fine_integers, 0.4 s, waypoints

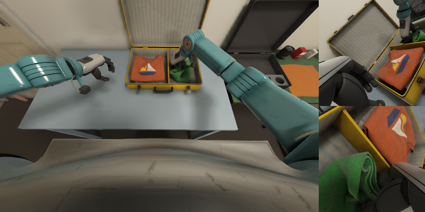R 628 -128 40, 25 -43 -87, 25 90 -37, 6, tips 18 30 126, 23 50 126, 4 50 125. L 451 228 178, 24 -10 -97, -89 38 -26, 28, tips 15 -25 124, 21 -68 125, 4 -69 125. Base. Head 1 66. Camera 129 1 554, 41 0 -91, 1 -100 0
62799,-12831,3994,2756,27655,-5931,566,1817,2954,12578,2321,5017,12569,430,5021,12527,45112,22811,17756,-16423,24839,-3246,2829,1518,-2505,12415,2115,-6790,12513,373,-6879,12541,0,0,0,90,11533

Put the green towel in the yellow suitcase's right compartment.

62809,-12839,3975,2742,27654,-5933,2792,1474,2533,12414,2067,7034,12554,419,6887,12527,45111,22777,17737,-16424,24839,-3246,2824,1512,-2465,12432,2117,-6784,12515,371,-6876,12545,-4,18,0,92,11532
